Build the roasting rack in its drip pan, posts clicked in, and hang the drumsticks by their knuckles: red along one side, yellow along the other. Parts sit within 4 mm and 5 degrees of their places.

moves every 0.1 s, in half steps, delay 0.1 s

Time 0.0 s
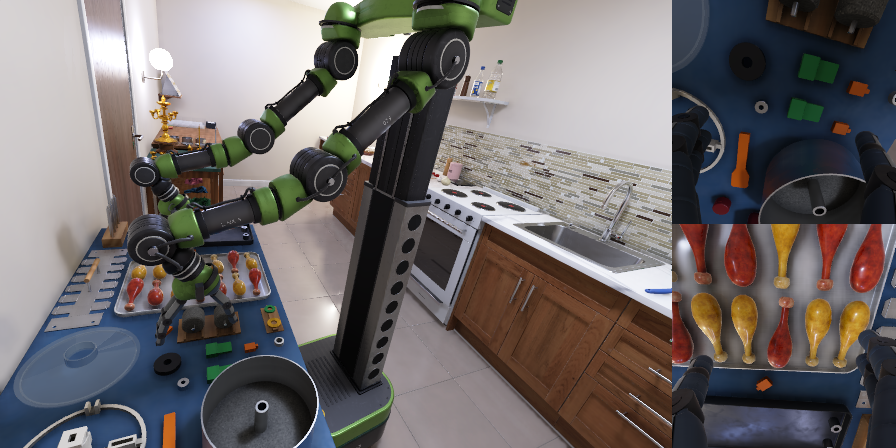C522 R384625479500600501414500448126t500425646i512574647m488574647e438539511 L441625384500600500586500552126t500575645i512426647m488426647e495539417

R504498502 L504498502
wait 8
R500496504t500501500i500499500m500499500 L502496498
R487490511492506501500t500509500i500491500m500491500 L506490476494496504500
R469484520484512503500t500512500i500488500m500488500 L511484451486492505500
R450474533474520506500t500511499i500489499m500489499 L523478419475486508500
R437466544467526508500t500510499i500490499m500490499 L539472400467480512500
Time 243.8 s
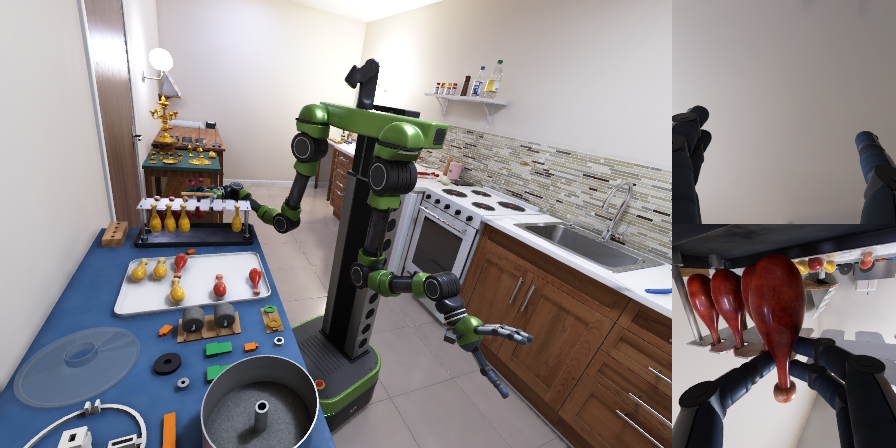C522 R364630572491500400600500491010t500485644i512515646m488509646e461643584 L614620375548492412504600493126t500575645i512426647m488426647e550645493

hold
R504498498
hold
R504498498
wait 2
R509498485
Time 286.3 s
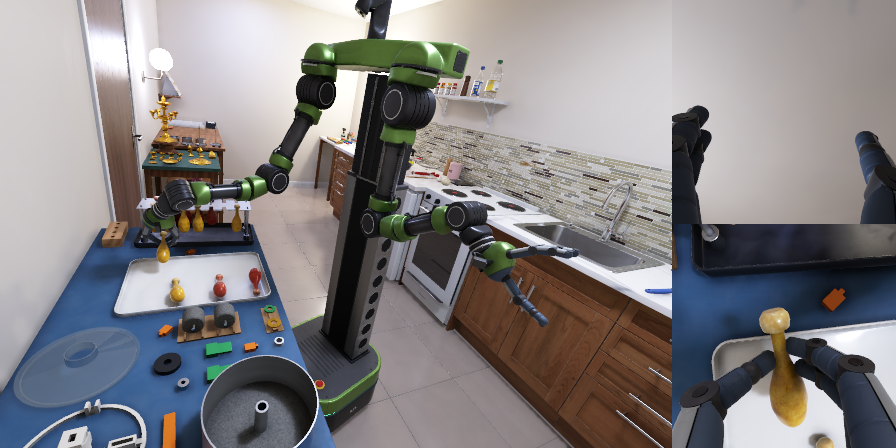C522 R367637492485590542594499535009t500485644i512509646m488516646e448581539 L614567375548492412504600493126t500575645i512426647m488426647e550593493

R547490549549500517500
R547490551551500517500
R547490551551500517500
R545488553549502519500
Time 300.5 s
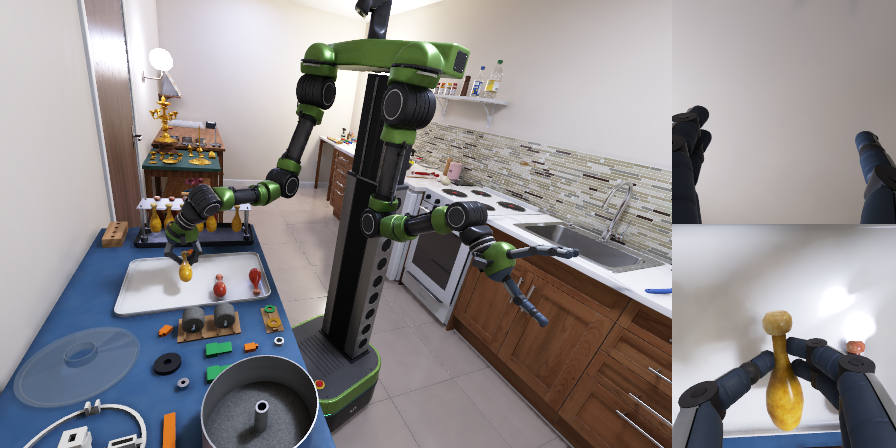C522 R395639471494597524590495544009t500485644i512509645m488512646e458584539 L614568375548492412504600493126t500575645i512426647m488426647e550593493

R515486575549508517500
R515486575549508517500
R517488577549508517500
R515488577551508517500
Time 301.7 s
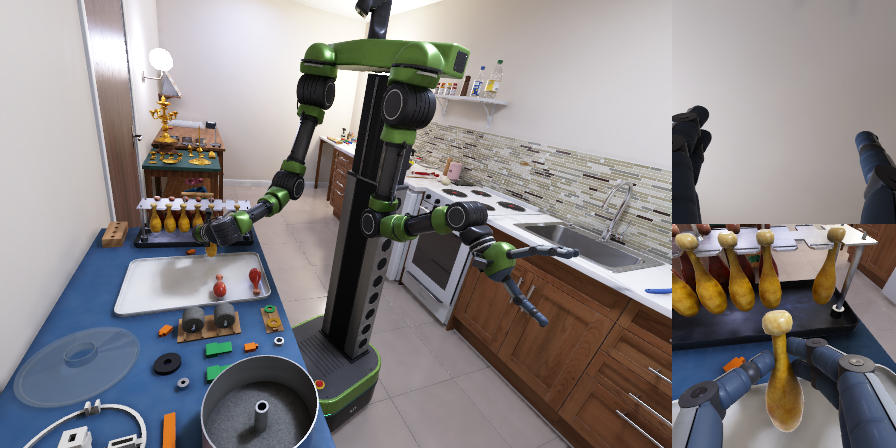C522 R402633508480544588597494525009t500485644i512509645m488512646e464586540 L614568375548492412504600493126t500575645i512426647m488426647e550593493

R514490589549508517500
R512490591549508517500
R508490597547508517500
R501490598541506515500
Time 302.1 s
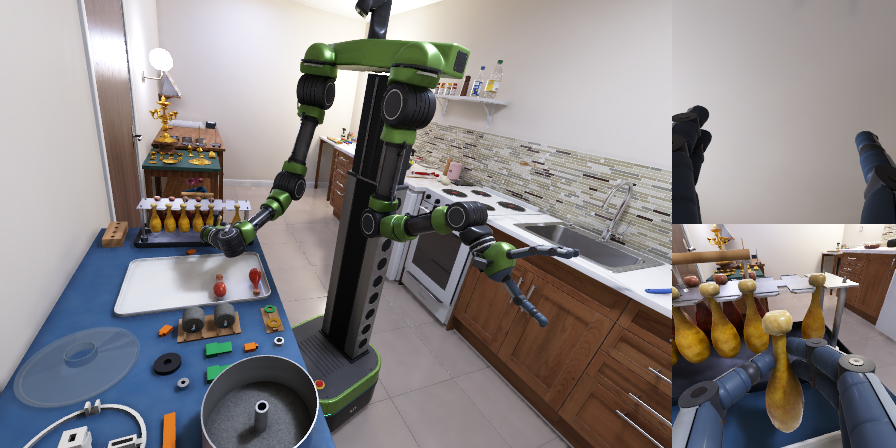C522 R404630522482517597598497519009t500485644i512509645m488512646e465587543 L614568375548492412504600493126t500575645i512426647m488426647e550593493

R496494590529504510500
R491496574
R491498547
hold
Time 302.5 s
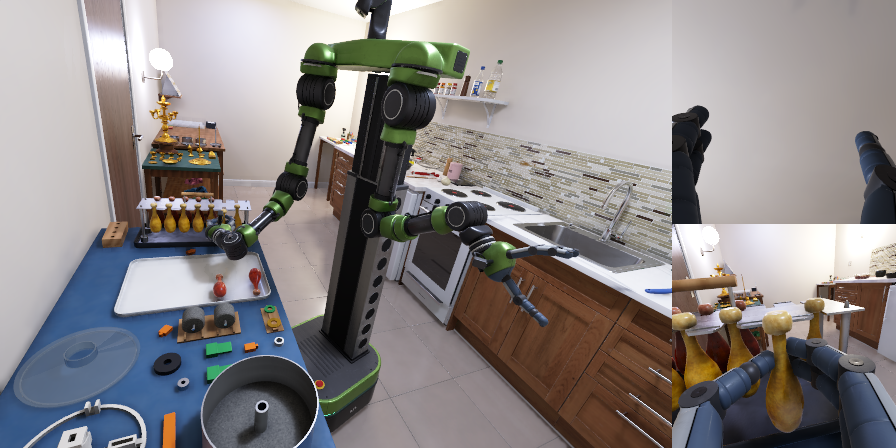C522 R403629536484501599599500516009t500485644i512509645m488512646e467589550 L614567375547492412504600493126t500575645i512426647m488426647e550593493

R497498510
Ri500484493m500481491
hold
hold
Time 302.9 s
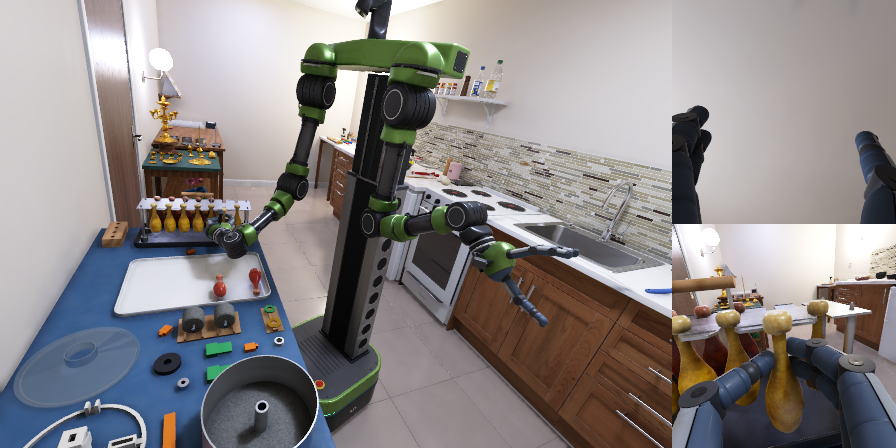C522 R403629538483500599599500517009t500485644i512509646m488512646e467590552 L614568375548492412504600493126t500575645i512426647m488426647e550593493

R499498520498500500500
R494498536496500500500
R489498547
R487498551
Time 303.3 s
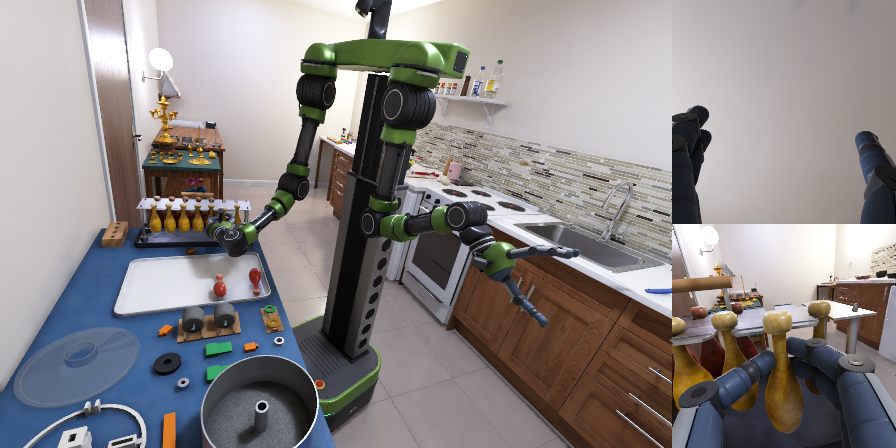C522 R402629541484501599599500516009t500485644i512509646m488512646e468590554 L614568375547492412504600493126t500575645i512426647m488426647e550593493

R487502547
R487504541
R492504528
hold
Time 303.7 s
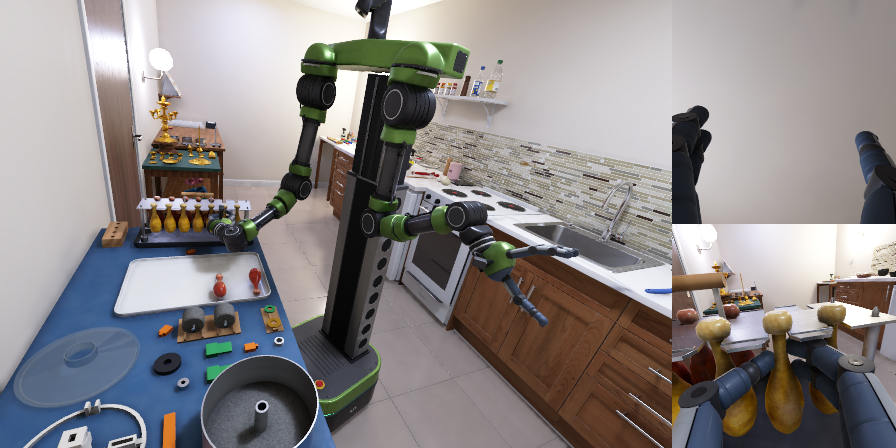C522 R400629548484502599599500516009t500485644i512509646m488512646e470591560 L614567375548492412504600493126t500575645i512426647m488426647e550593493

hold
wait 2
R500500502t500511496i500492497m500490496
Rt500499500i500499500m500499500
Rt500499500i500501500m500501500
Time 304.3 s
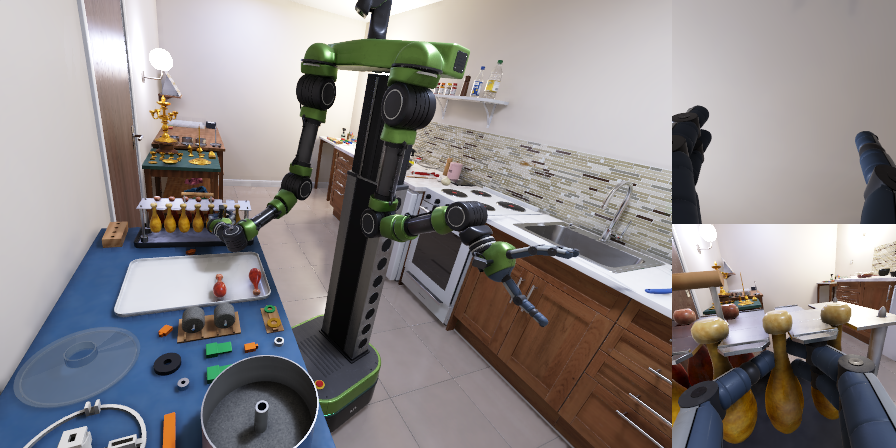C522 R400630549483502599599500517009t500485644i512509646m488512646e470592561 L614567375548492412504600493126t500575645i512426647m488426647e550593493

Rt500498500i500503500m500503500
Rt500498500i500503500
hold
Rm500501500
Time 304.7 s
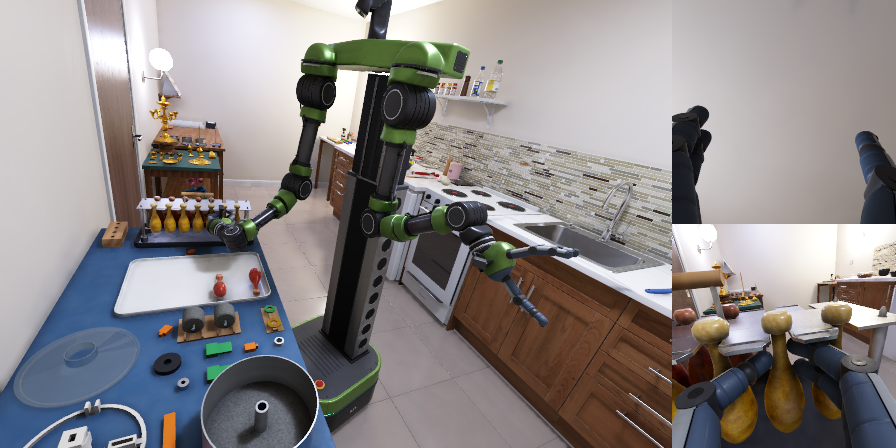C522 R399630549483502599599500517015t500481644i512511646m488515647e470592561 L614567375548492412504600493126t500575645i512426647m488426647e550593493

Rt500501500i500502500m500502500
R505498490i500506500m500503500
R508498466t500500501
R514498443
R521498423498500500500
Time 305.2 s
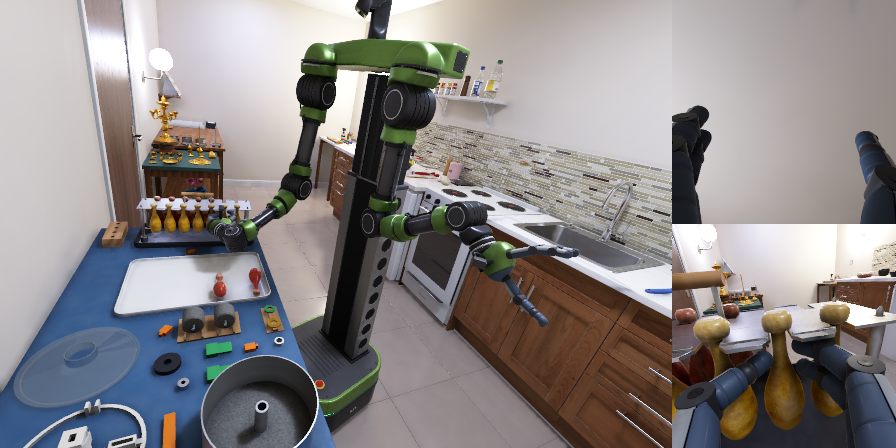C522 R400630547483502599599500517019t500481645i512516646m488518647e470591560 L614567375548492412504600493126t500575645i512426647m488426647e550593493

R532500412490500497500i500501500
R545504401476498496500
R555506399464498494500i500501500
R563508404456496493500
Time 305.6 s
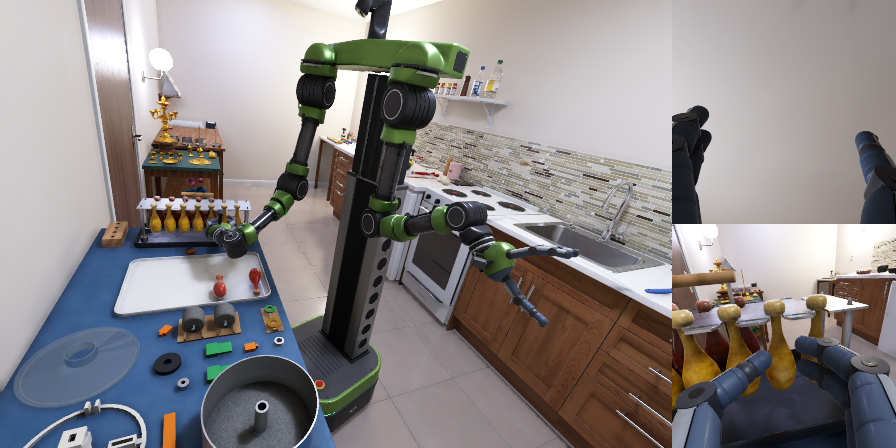C522 R404630534483506598599500517021t500480645i512518646m488519647e467589551 L614568375548492412504600493126t500575645i512426647m488426647e550593493

R564508412450496493500
R564508418448496493500
R561508420448496493500
R561508424448496493500
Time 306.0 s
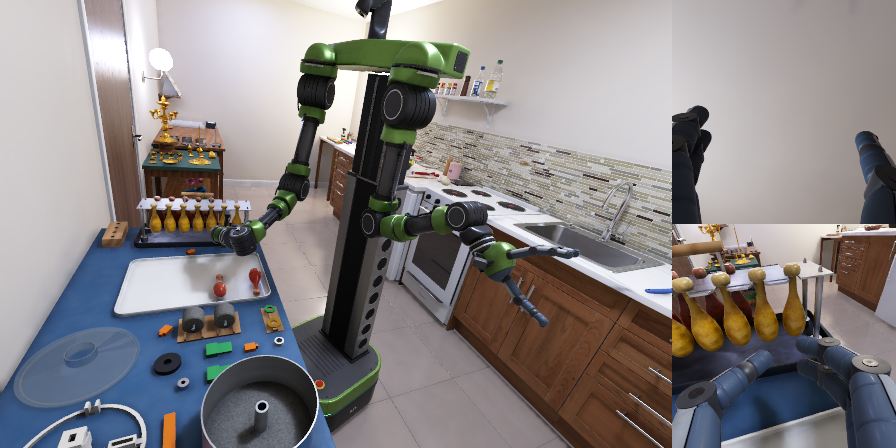C522 R414632518481531593598501520021t500480645i512519646m488519647e470589547 L614568375548492412503600493126t500575645i512426647m488426647e550593493

R561508426449496491500
R561508428449496491500
R561508430449494491500
R561508430449494491500
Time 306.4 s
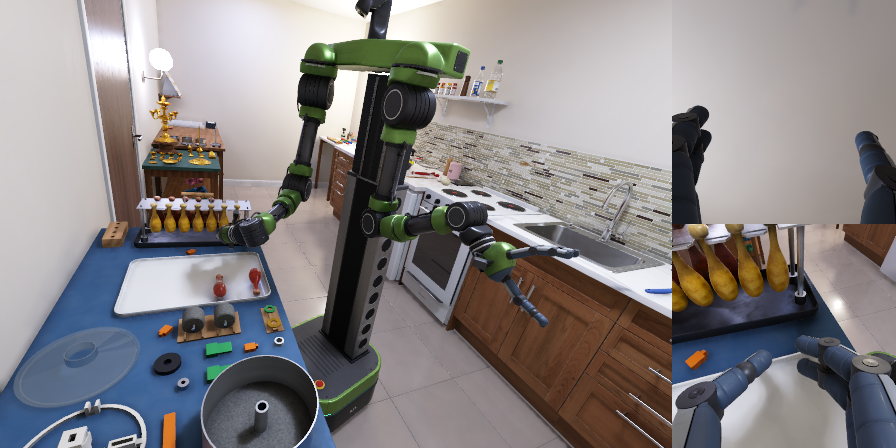C522 R423634506481557580598502522021t500480645i512519646m488519647e472589547 L614568375548492412504600493126t500575645i512426647m488426647e550593493

R561508432449496491500
R561508432449496491500
R561510432449496491500
R561512434449494491500
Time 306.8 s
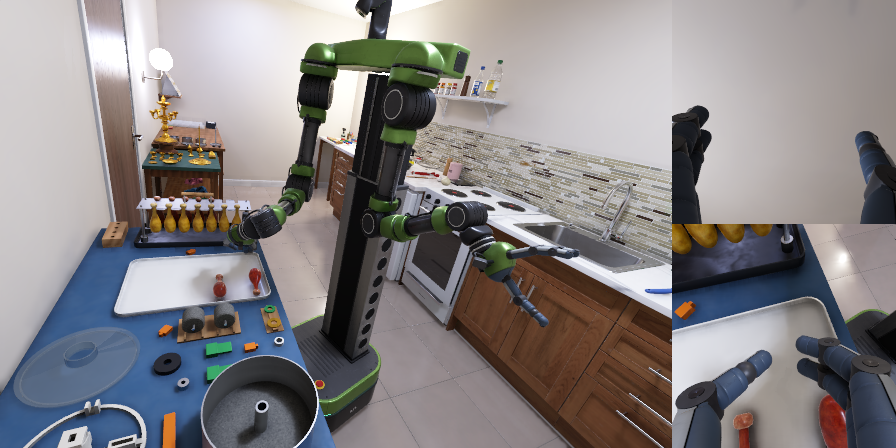C522 R433636494481578560597504524021t500480645i512519646m488519647e475590549 L614568375548492412504600493126t500575645i512426647m488426647e550593493

R561514434449494491500
R561514434449496491500
R558516438451496491500
R554518441455496491500
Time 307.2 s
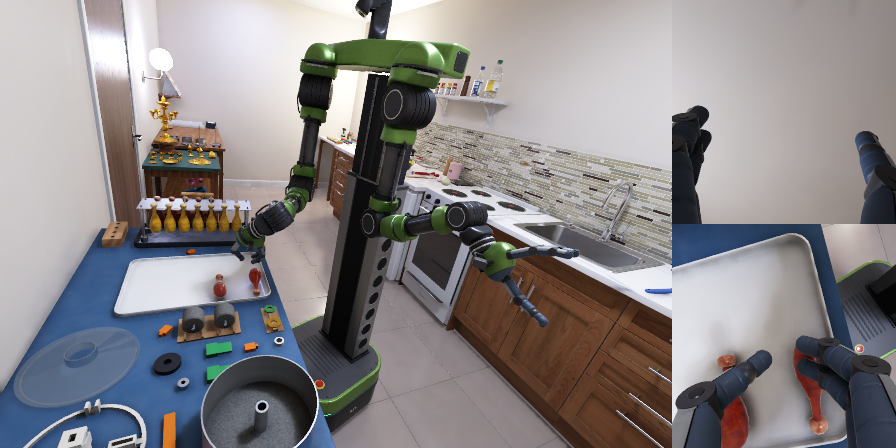C522 R443639482484592536596507526021t500480645i512519646m488519647e477590552 L614568375548492412504600493126t500575645i512426647m488426647e550593493

R547518451460496491500
R539516461468496494500
R526512476476498494500
R515506487
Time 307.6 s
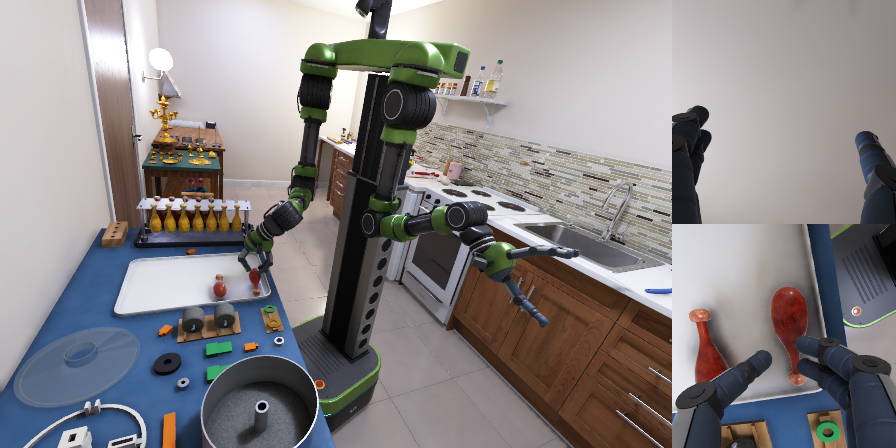C522 R451642473487598514596509526021t500480645i512519646m488519647e478591556 L614568375548492412504600493126t500575645i512426647m488426647e550593493

hold
R502500500
hold
hold
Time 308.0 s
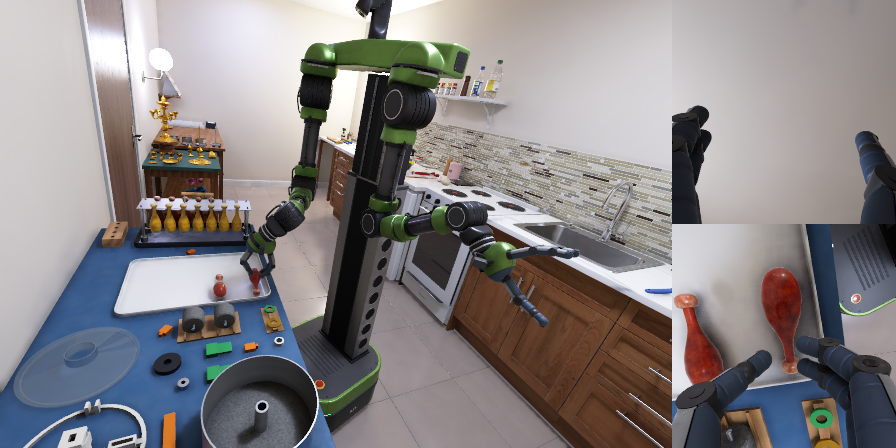C522 R452643470489599508596509526021t500480645i512519646m488519647e478591557 L614568375548492412504600493126t500575645i512426647m488426647e550593493

R500514504500496502500t500498500i500502500m500502500
R502532506500494502500
R502548506500494500500t500498500
R500554506500494500500
R498550506
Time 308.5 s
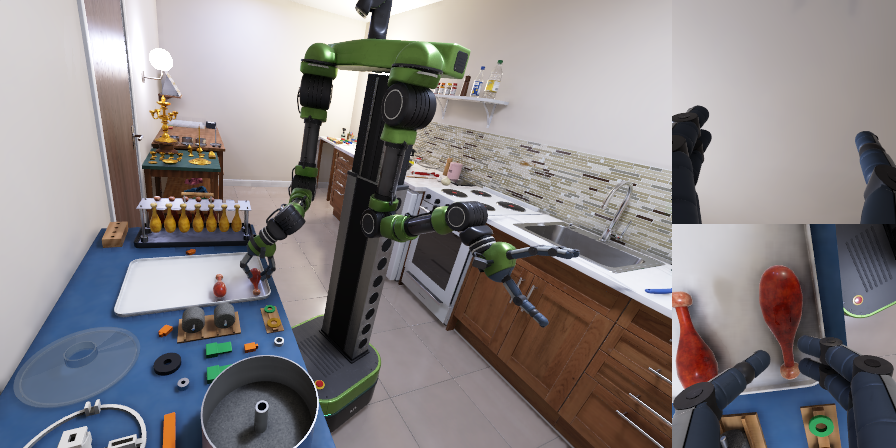C522 R453647471488599508595509528025t500479645i512521646m488520647e478592558 L614568375548492412504600493126t500575645i512426647m488426647e550593493

R497542508
R498528506
hold
hold
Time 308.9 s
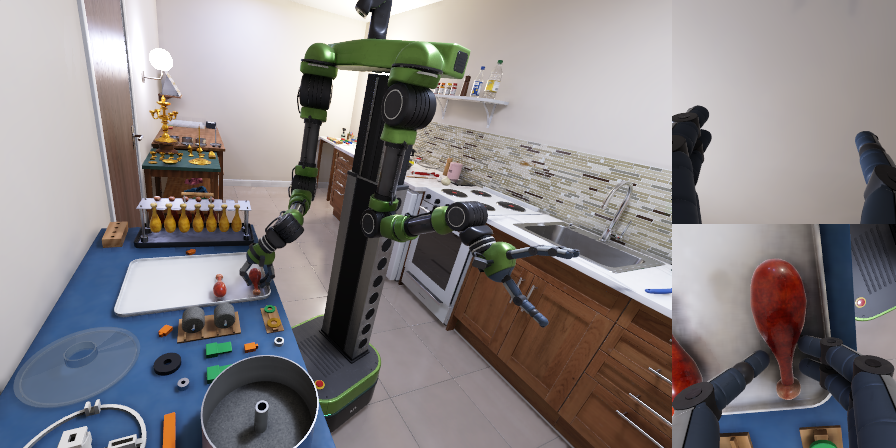C522 R452654471488599508595509530025t500478645i512521646m488521647e478592558 L614568375548492412504600493126t500575645i512426647m488426647e550593493

hold
hold
Rt500505500i500495500m500495500
hold
Rt500505500m500495500
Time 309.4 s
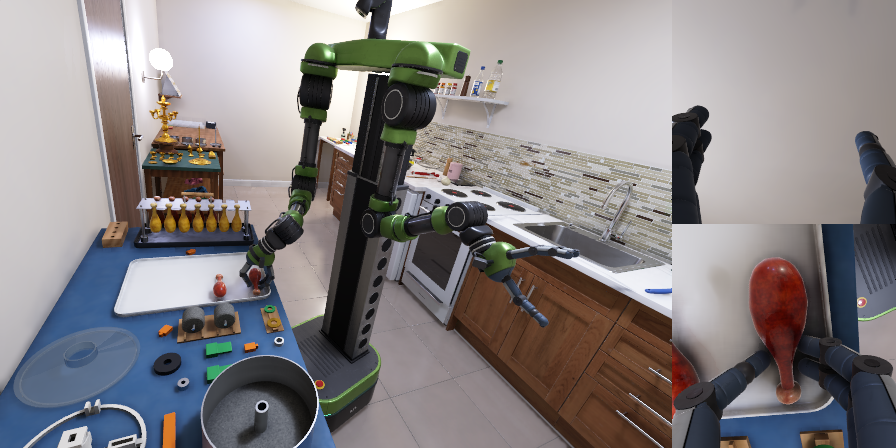C522 R452655471488599508595509530021t500480646i512519647m488519647e478592558 L614568375548492412504600493126t500575645i512426647m488426647e550593493

Ri500499500m500495500
Rt500499500i500501500m500495500
Rt500499500m500495500
Rm500495500
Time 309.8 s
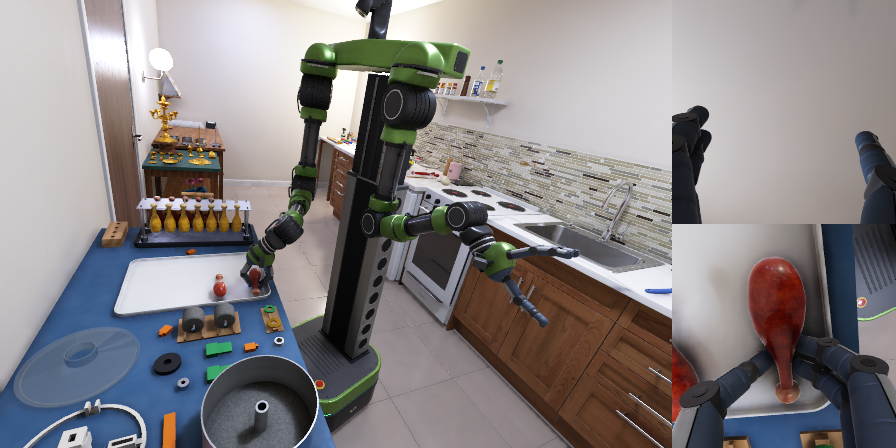C522 R452655471488599508595509530017t500482646i512519647m488513647e478592558 L614568375548492412504600493126t500575645i512426647m488426647e550593493

Ri500499500m500494500
Rt500502499m500499499
Rt500511496i500492498m500494497
Rt500516494i500489496m500491495
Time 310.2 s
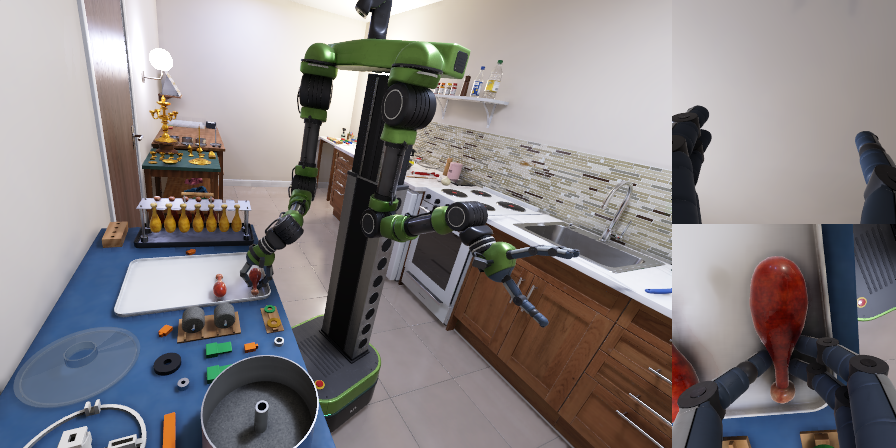C522 R452655471488599508595509530015t500482646i512518647m488510647e478592558 L614568375548492412504600493126t500575645i512426647m488426647e550593493

Rt500515494i500489496m500489495
Rt500515493i500487495m500488494
Rt500515493m500487494
Rt500516493i500486495
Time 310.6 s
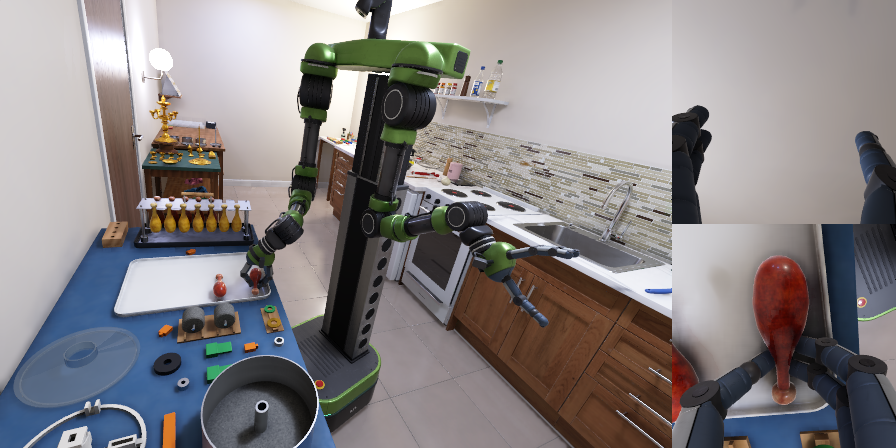C522 R452655471488599508595509530011t500485644i512517646m488509646e478592558 L614568375548492412504600493126t500575645i512426647m488426647e550593493

Rm500486494
Rt500516493
Rt500517493
R500494502t500517492i500485494m500485493
R500472502t500518492
R498446504498498502500i500484494
R477432512489498507500
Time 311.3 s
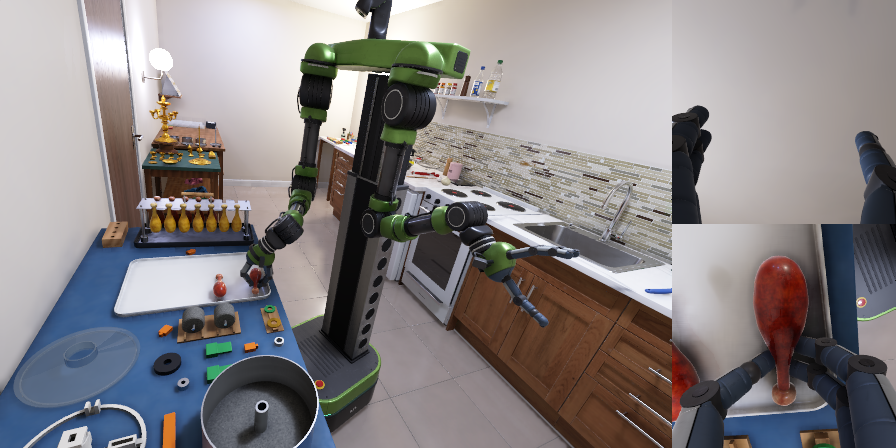C522 R452654471488599508595509530010t500485644i512516646m488509646e478592558 L614568375548492412504600493126t500575645i512426647m488426647e550593493

R452432523479496515500t500519491i500483493m500484493
R426446533468496522500t500521490i500482493m500483492
R409458540464496528500
R401462541460496529500
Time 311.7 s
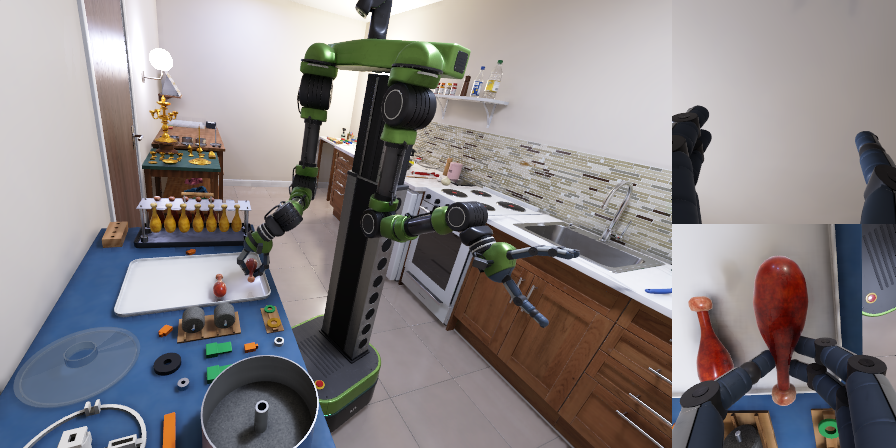C522 R446644473482598498594517530010t500485644i512516646m488509646e478593566 L614568375547492412504600493126t500575645i512426647m488426647e550593493

R397462541460494531500
R393458541458494531500
R391454543458494531500
R387446547458494531500
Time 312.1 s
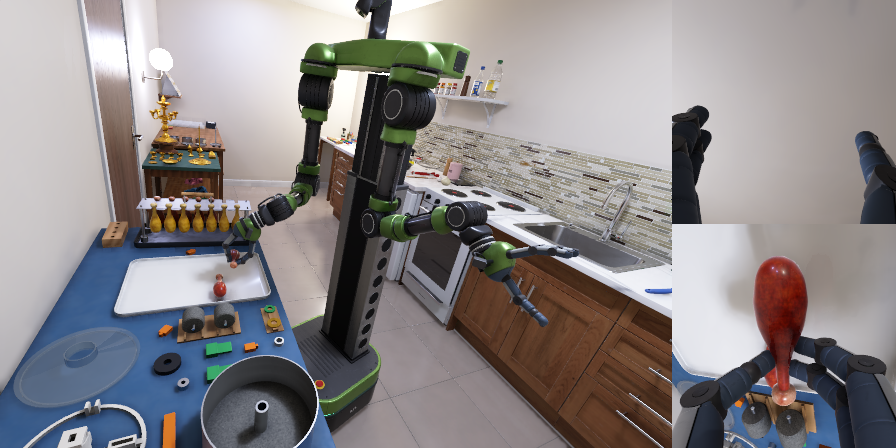C522 R429638479467592477588538527010t500485644i512516646m488509646e481592581 L614567375547492412504600493126t500575645i512426647m488426647e550593493

R382442550458496529500
R380438554458496527500
R380436556458494527500
R382436560458494523500
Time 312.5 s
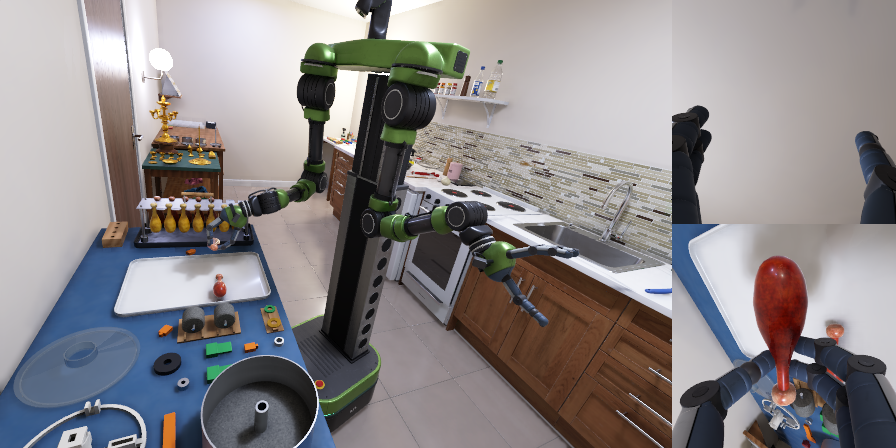C522 R410629486455578456580557518010t500485644i512516646m488509646e488591591 L614567375547492412504600493126t500575645i512426647m488426647e550593493

R388438563463492520500
R412450552471494514500
R441464538479496509500
R462474526488498505500
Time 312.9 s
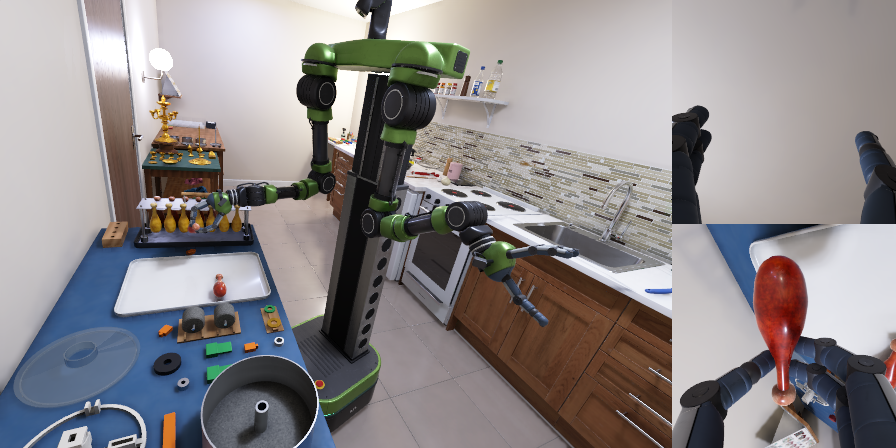C522 R392619494449561439573568508010t500485644i512516646m488509646e496590589 L614567375547492412504600493126t500575645i512426647m488426647e550593493

R470478522490498503500
R473478520492498503500
R475480520492498503500
R477482518492498501500
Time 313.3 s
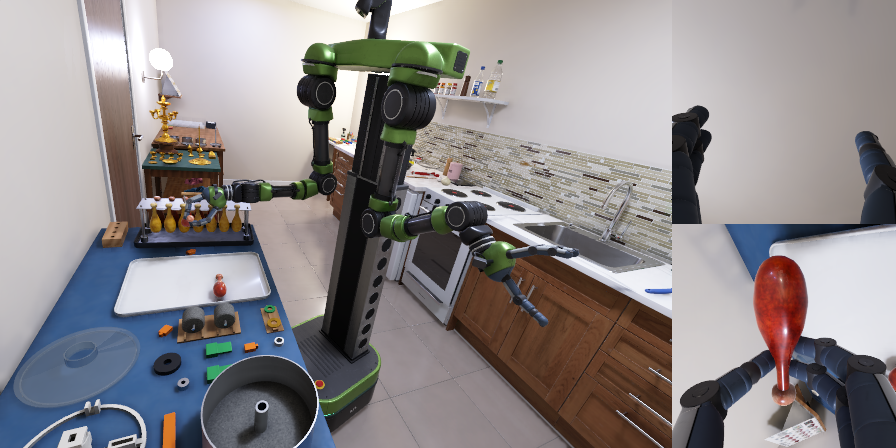C522 R387615498449556435571570504010t500485644i512516646m488509646e497590586 L614567375548492412504600493126t500575645i512426647m488426647e550593493

R477484518492498501500
R470478522490498503500
R458468533486496505500
R449460543484494505500i500482492
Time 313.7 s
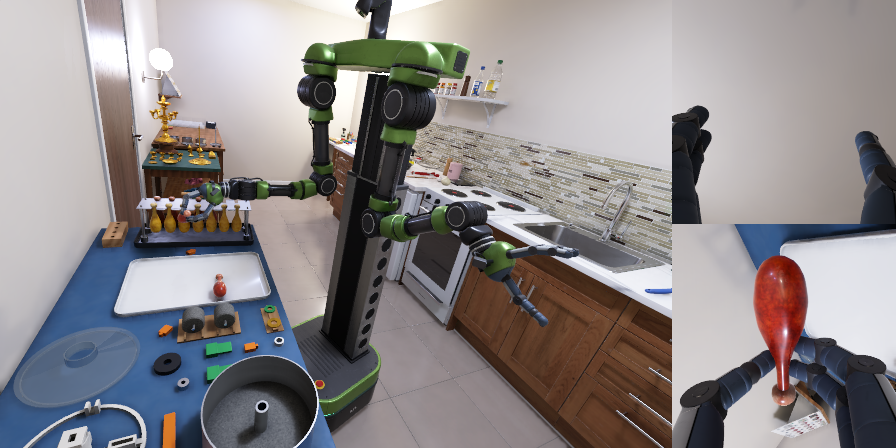C522 R383613500449553432571571502010t500485644i512516646m488509646e497590584 L614567375548492412504600493126t500575645i512426647m488426647e550593493

R440454554482494503500
R431446570480492501500
R424442587476490498500
R423442605476486494500
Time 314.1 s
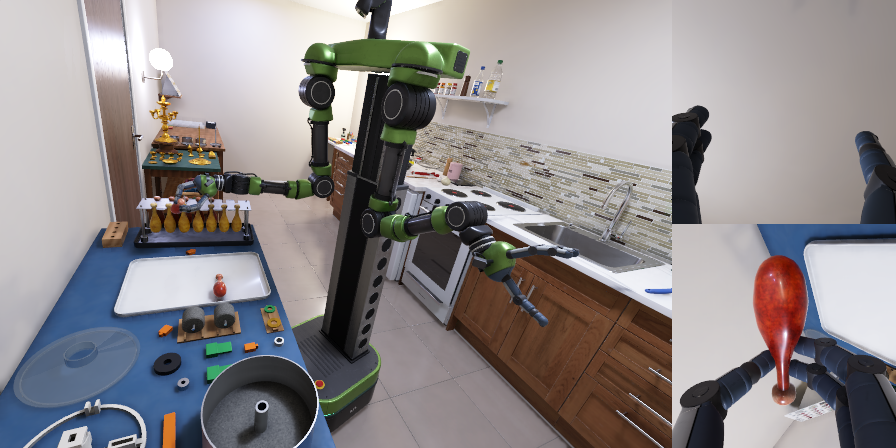C522 R374606508451545425569572498010t500485644i512516646m488509646e494591578 L614567375547492412504600493126t500575645i512426647m488426647e550593493

R428444619479486491500
R437452630481484487500
R449462637481484483500
R462474644482480477500
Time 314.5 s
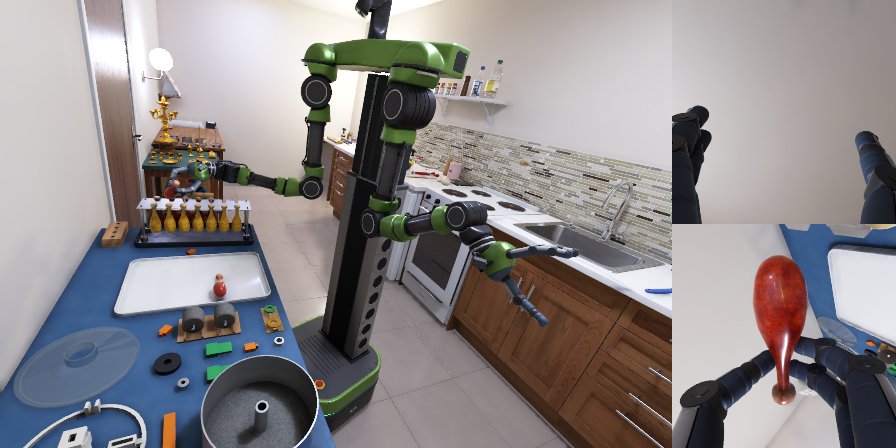C522 R362597525459537416573569494010t500485644i512516646m488509646e484593573 L614567375547492412504600493126t500575645i512426647m488426647e550593493

R476486647482478473500
R492502650482476469500
R506518647480474467500
R521534640480474465500
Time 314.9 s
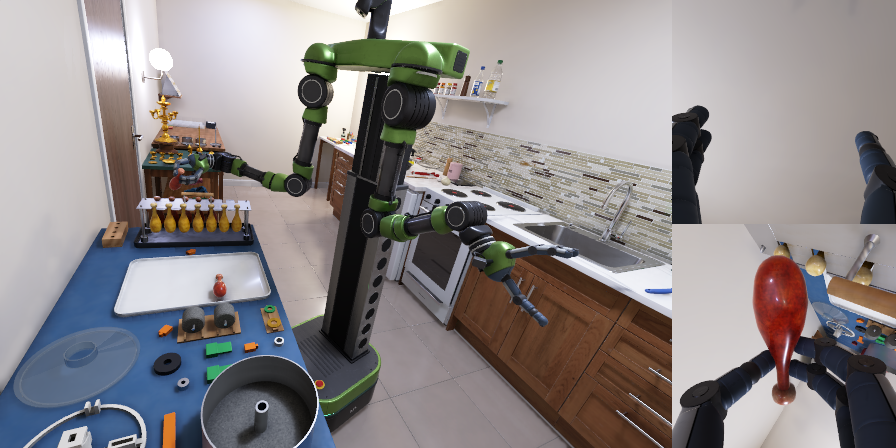C522 R357594547474532409582557496010t500485644i512516646m488509646e469592576 L614567375547492412504600493126t500575645i512426647m488426647e550593493

R531546630480472463500
R542562619480472463500
R549574610481472461500
R558588598481474461500
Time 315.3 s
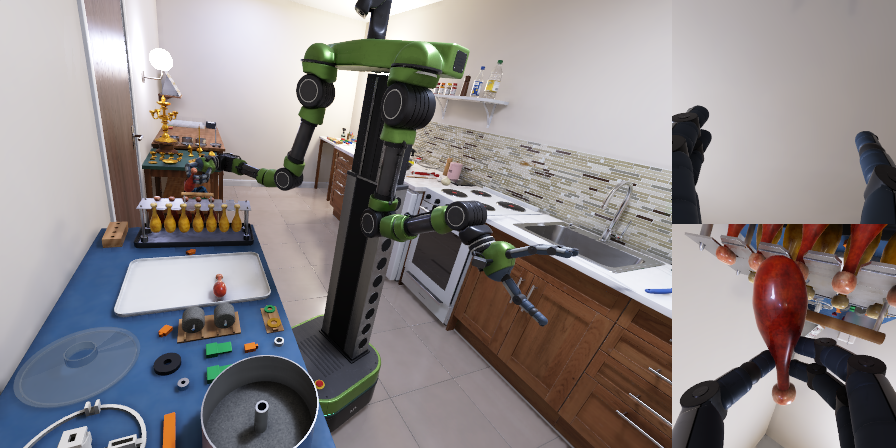C522 R361601568493524403592539504010t500485644i512516646m488509646e458590584 L614567375547492412504600493126t500575645i512426647m488426647e550593493

R564596585483476459500
R576600565483476459500
R585598546483476461500
R591588520484478463500
